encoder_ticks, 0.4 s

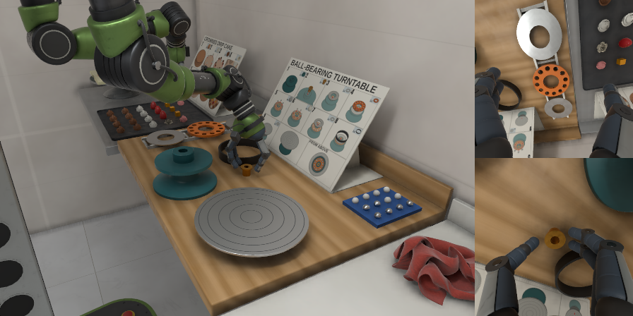R joints -26 10 67 -39 -77 -85, 498 -90 35, -2 3 -100, -50 87 3, 45, tips 0 -32 146, 12 30 147, -12 30 147. L joints -1 -1 103 -36 -84 -116, 483 281 174, 0 0 -100, 42 91 0, 126, tips 0 86 139, 12 -85 140, -12 -85 140. Torso joints 817. Base. Camera -58 -837 522, 51 73 -45, 82 -57 0
1755,2161,2807,1600,1172,1085,45,0,-32,146,12,30,147,-12,30,147,2042,2032,3225,1639,1087,727,126,0,86,139,12,-85,140,-12,-85,140,817,0,0,2048

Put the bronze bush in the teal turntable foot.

1753,2164,2795,1599,1179,1092,38,0,-28,146,12,26,147,-12,26,147,2042,2032,3225,1639,1087,727,126,0,86,138,12,-85,140,-12,-85,140,817,0,0,2048
